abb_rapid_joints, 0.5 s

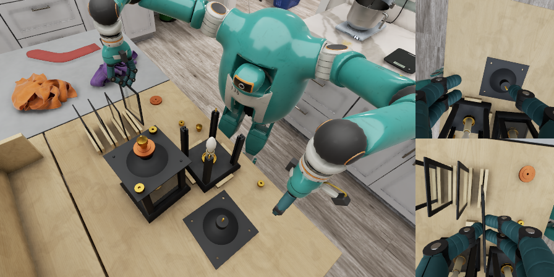R joints 98 85 -70 99 -73 99 49, 441 -341 253, 0 0 -100, -98 19 0, 0, tips 0 -9 145, 12 6 146, -12 6 147. L joints 108 65 -81 75 -73 98 22, 536 280 267, 0 0 -100, 98 -20 0, 64, tips 0 42 146, 12 -40 147, -12 -40 147. Torso joints 479. Base. Camera 827 197 770, -53 -27 -80, -53 85 7
T_ROB_R: MoveAbsJ [97.8,84.6,-69.8,99.4,-73.0,99.1,49.4], vmax, fine, tool0;
T_ROB_R: g_MoveTo 0.0;
T_ROB_R: Set_thumb [0.0,-9.2,144.8];
T_ROB_R: Set_index [11.5,6.4,145.5];
T_ROB_R: Set_middle [-11.5,5.7,146.7];
T_ROB_L: MoveAbsJ [108.3,64.7,-80.7,74.7,-73.4,98.3,22.1], vmax, fine, tool0;
T_ROB_L: g_MoveTo 64.4;
T_ROB_L: Set_thumb [0.0,41.7,145.7];
T_ROB_L: Set_index [11.5,-39.8,146.8];
T_ROB_L: Set_middle [-11.5,-39.8,146.8];
Set_torso [479.1];
Set_base [0.0,0.0,0.0];

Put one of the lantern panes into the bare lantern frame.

T_ROB_R: MoveAbsJ [115.4,69.6,-74.0,92.2,-65.4,106.3,40.0], vmax, fine, tool0;
T_ROB_R: Set_thumb [0.0,11.0,133.8];
T_ROB_R: Set_index [11.5,-7.8,138.6];
T_ROB_R: Set_middle [-11.5,-11.4,138.2];
T_ROB_L: MoveAbsJ [108.5,65.0,-80.6,74.9,-73.4,98.4,22.2], vmax, fine, tool0;
T_ROB_L: g_MoveTo 64.5;
T_ROB_L: Set_thumb [0.0,41.4,145.7];
T_ROB_L: Set_index [11.5,-40.0,146.9];
T_ROB_L: Set_middle [-11.5,-40.0,146.9];
